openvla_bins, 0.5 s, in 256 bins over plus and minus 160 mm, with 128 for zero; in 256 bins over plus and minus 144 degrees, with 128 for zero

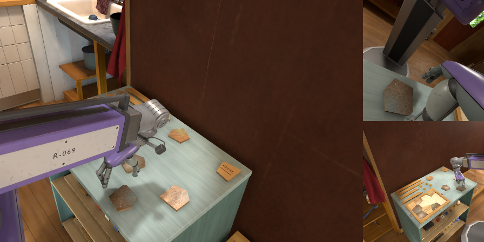R -186 172 833, -9 79 60, -89 21 -41, 80, tips 15 0 122, 24 95 122, 6 95 123, -9 31 78, -18 32 70. Base. Camera 719, 10 -81 -58

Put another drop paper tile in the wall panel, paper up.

134 150 129 128 122 124 219 128 128 128 128 128 128 128 128 128 128 128 128 128 128 128 128 128 128
